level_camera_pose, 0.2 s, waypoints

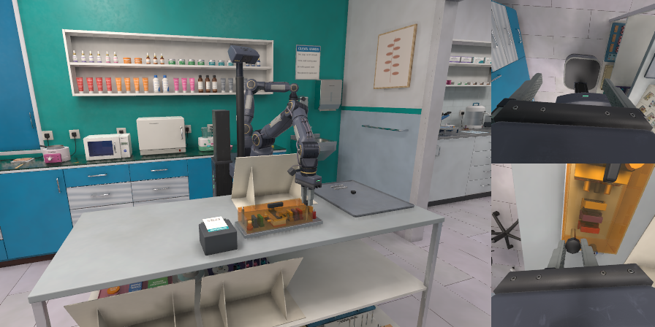R 257 432 1092, 0 100 0, -53 0 85, 27. L 355 152 2063, 0 100 0, 27 0 -96, 110. Base. Camera 537, 0 23 97, 100 1 0
R564608523500600500447500585027 L589538766500600500527500404110 B500500500

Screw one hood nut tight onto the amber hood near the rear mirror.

R564608523500600500495500600017
